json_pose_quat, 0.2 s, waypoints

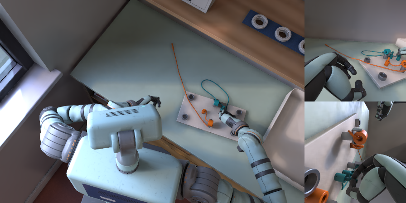R 422 -316 50, 70 -8 -71, 19 98 8, 0, tips 15 30 91, 16 45 92, 6 37 56. L 344 -28 77, -9 -78 -62, -99 11 0, 8, tips 15 -25 90, 15 -54 92, 6 -36 62. Base. Camera -49 -103 1342, 32 8 -95, 27 -96 1
{"right": {"position": [0.422, -0.316, 0.050], "rotation": [0.383, 0.104, 0.918, -0.001], "gripper": 0.000, "thumb": [0.015, 0.030, 0.091], "index": [0.016, 0.045, 0.092], "middle": [0.006, 0.037, 0.056]}, "left": {"position": [0.344, -0.028, 0.077], "rotation": [0.326, 0.601, -0.669, 0.291], "gripper": 0.008, "thumb": [0.015, -0.025, 0.090], "index": [0.015, -0.054, 0.092], "middle": [0.006, -0.036, 0.062]}, "base": [0.000, 0.000, 0.000]}

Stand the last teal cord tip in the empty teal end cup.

{"right": {"position": [0.422, -0.316, 0.047], "rotation": [0.383, 0.104, 0.918, -0.002], "thumb": [0.015, 0.032, 0.089], "index": [0.017, 0.042, 0.090], "middle": [0.006, 0.036, 0.057]}, "left": {"position": [0.344, -0.027, 0.077], "thumb": [0.014, -0.024, 0.090]}}
